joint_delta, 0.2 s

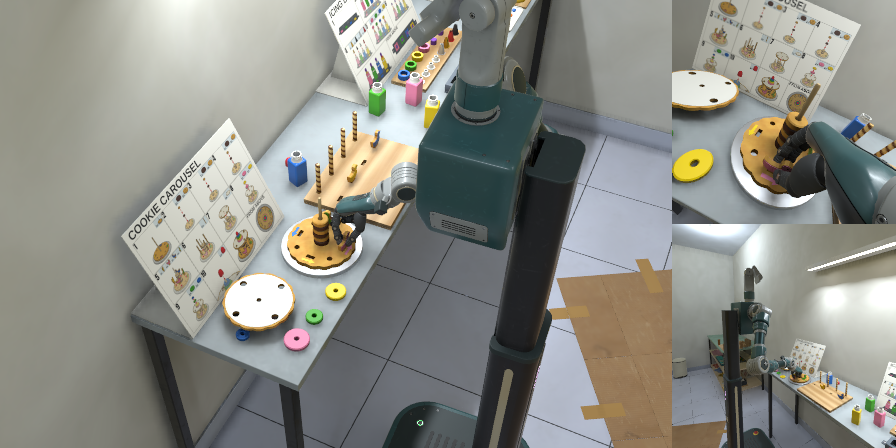R joints -27 29 -11 113 16 -34 29, 362 -156 47, 11 29 -95, 99 -2 11, 3, tips 15 36 124, 24 54 125, 6 53 125, -10 43 56, -22 42 51. Torso joints 868. Base. Camera -202 1114 1530, 29 -63 -72, -92 -40 -2

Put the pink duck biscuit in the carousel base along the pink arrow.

R500500500500500500500497t500501500i500500500m500499500r500500500l500500500
